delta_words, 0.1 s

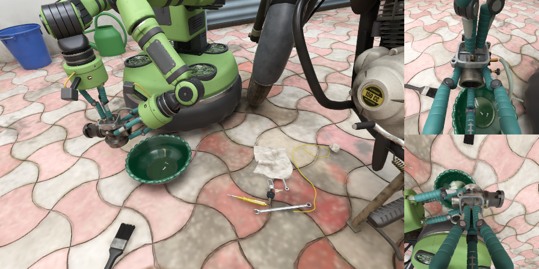R -284 327 490, 3 100 -1, -86 2 -51, 6. L -250 388 489, -87 49 2, -23 -43 87, 46. Camera 631, -5 65 76, 100 7 0

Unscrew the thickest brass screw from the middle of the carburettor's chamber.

R up 1 tipnear 1 ccw 31 close 6 L up 1 tipaway 0 close 10
